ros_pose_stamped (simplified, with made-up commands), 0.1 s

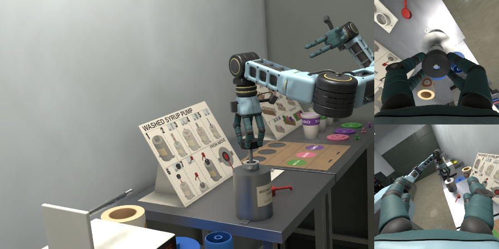R 426 -61 1256, -13 99 -7, 89 8 -44, 112, tips 19 -66 131, 19 66 131, -19 66 131, -19 -66 131. L 377 468 1026, 0 0 -100, -86 50 0, 37, tips 19 26 130, 19 -27 131, -19 -28 131, -19 27 131. Base. Camera -474 1536 1389, 70 -68 -21, -71 -70 -9
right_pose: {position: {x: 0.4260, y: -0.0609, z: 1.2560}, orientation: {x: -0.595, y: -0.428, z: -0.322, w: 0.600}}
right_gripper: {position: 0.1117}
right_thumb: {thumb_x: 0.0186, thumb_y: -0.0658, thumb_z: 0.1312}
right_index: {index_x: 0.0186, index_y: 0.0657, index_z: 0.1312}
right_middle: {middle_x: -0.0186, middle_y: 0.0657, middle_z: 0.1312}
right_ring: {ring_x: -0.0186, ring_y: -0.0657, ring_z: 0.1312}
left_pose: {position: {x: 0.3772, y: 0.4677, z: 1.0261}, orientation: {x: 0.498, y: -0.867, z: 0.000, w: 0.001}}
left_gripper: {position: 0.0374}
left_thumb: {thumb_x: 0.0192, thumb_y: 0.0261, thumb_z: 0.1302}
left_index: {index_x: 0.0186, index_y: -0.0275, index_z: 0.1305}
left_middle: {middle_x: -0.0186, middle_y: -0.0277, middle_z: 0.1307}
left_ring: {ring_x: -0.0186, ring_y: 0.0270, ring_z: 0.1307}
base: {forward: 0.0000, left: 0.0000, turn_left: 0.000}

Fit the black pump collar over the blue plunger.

right_pose: {position: {x: 0.4260, y: -0.0608, z: 1.2560}, orientation: {x: -0.595, y: -0.427, z: -0.322, w: 0.600}}
left_pose: {position: {x: 0.3774, y: 0.4686, z: 0.9963}, orientation: {x: 0.498, y: -0.867, z: 0.000, w: 0.000}}
left_gripper: {position: 0.0227}
left_thumb: {thumb_x: 0.0189, thumb_y: 0.0131, thumb_z: 0.1270}
left_index: {index_x: 0.0186, index_y: -0.0055, index_z: 0.1236}
left_middle: {middle_x: -0.0186, middle_y: -0.0054, middle_z: 0.1240}
left_ring: {ring_x: -0.0186, ring_y: 0.0051, ring_z: 0.1242}
base: {forward: 0.0000, left: -0.0001, turn_left: 0.000}
